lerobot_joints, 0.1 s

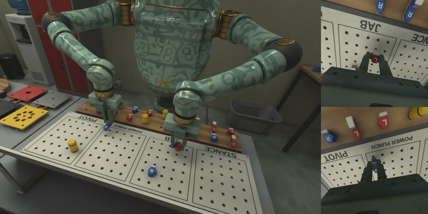R joints 87 37 -106 104 103 -84 95, 433 -159 897, -1 1 -100, 1 100 1, 14. L joints 91 28 -111 93 108 -80 89, 470 135 895, -1 0 -100, 1 100 0, 26. Torso joints 370. Base. Camera 862 136 1326, -80 -16 -58, -25 96 8
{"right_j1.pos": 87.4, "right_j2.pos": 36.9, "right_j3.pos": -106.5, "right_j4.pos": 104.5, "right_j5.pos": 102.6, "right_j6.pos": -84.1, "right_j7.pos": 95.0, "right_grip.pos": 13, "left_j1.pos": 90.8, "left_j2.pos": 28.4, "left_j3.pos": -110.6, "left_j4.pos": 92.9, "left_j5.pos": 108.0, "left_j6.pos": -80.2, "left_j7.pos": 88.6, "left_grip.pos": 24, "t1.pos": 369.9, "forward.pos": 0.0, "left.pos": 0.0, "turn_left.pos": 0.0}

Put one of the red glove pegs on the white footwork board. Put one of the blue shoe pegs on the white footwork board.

{"right_j1.pos": 85.8, "right_j2.pos": 31.7, "right_j3.pos": -105.8, "right_j4.pos": 98.8, "right_j5.pos": 102.3, "right_j6.pos": -83.2, "right_j7.pos": 94.5, "right_grip.pos": 0, "left_j1.pos": 87.9, "left_j2.pos": 25.8, "left_j3.pos": -109.5, "left_j4.pos": 84.4, "left_j5.pos": 107.5, "left_j6.pos": -79.1, "left_j7.pos": 82.9, "left_grip.pos": 0, "t1.pos": 369.9, "forward.pos": 0.1, "left.pos": -0.1, "turn_left.pos": 0.0}
